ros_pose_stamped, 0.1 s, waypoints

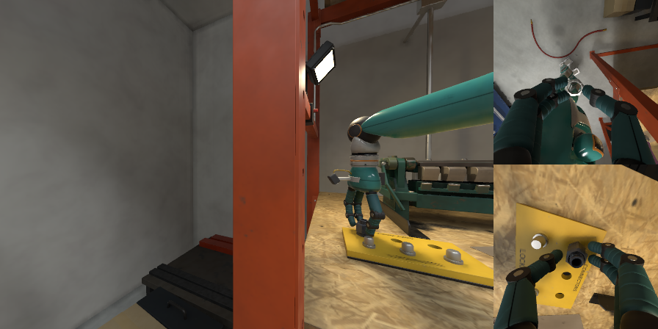R 623 -288 946, 2 -1 -100, 100 -9 2, 38, tips 0 -28 145, 12 27 146, -12 27 147. L 273 285 1154, -3 -10 -99, 80 -60 3, 19, tips 0 18 145, 12 -19 147, -12 -16 147. Base. Camera 198 1 1104, 100 1 -1, 1 -100 0
right_pose: {position: {x: 0.6231, y: -0.2882, z: 0.9463}, orientation: {x: 0.737, y: 0.675, z: 0.005, w: 0.013}}
right_gripper: {position: 0.0381}
right_thumb: {thumb_x: 0.0000, thumb_y: -0.0283, thumb_z: 0.1454}
right_index: {index_x: 0.0115, index_y: 0.0267, index_z: 0.1464}
right_middle: {middle_x: -0.0115, middle_y: 0.0270, middle_z: 0.1468}
left_pose: {position: {x: 0.2735, y: 0.2849, z: 1.1544}, orientation: {x: 0.894, y: 0.445, z: -0.036, w: 0.037}}
left_gripper: {position: 0.0185}
left_thumb: {thumb_x: 0.0000, thumb_y: 0.0180, thumb_z: 0.1448}
left_index: {index_x: 0.0115, index_y: -0.0192, index_z: 0.1468}
left_middle: {middle_x: -0.0115, middle_y: -0.0160, middle_z: 0.1466}
base: {forward: 0.0000, left: 0.0000, turn_left: 0.000}

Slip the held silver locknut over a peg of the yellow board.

right_pose: {position: {x: 0.6231, y: -0.2882, z: 0.9493}, orientation: {x: 0.740, y: 0.672, z: 0.002, w: 0.010}}
right_thumb: {thumb_x: 0.0000, thumb_y: -0.0288, thumb_z: 0.1453}
right_index: {index_x: 0.0115, index_y: 0.0279, index_z: 0.1463}
right_middle: {middle_x: -0.0115, middle_y: 0.0273, middle_z: 0.1468}
left_pose: {position: {x: 0.2733, y: 0.2847, z: 1.1540}, orientation: {x: 0.893, y: 0.447, z: -0.036, w: 0.038}}
left_gripper: {position: 0.0029}
left_thumb: {thumb_x: 0.0000, thumb_y: 0.0125, thumb_z: 0.1429}
left_index: {index_x: 0.0115, index_y: -0.0130, index_z: 0.1457}
left_middle: {middle_x: -0.0115, middle_y: -0.0141, middle_z: 0.1459}
base: {forward: 0.0000, left: -0.0001, turn_left: 0.000}
